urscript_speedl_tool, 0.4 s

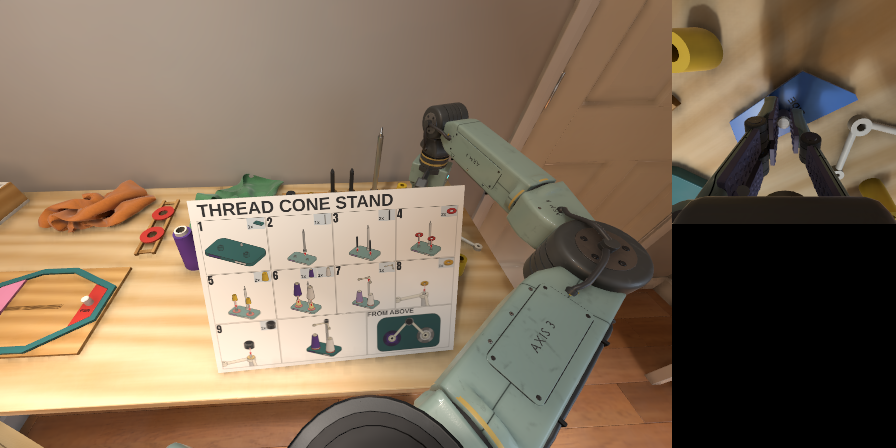R 230 478 554, 0 100 0, 85 0 -52, 11. Base. Camera 509, 0 69 72, 100 0 0

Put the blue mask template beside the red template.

speedl(in_tool([-0.052, -0.004, -0.148, 0.00, 0.00, 0.62]), a=5)
rq_move(255)
set_base([0.000, 0.000, 0.000])
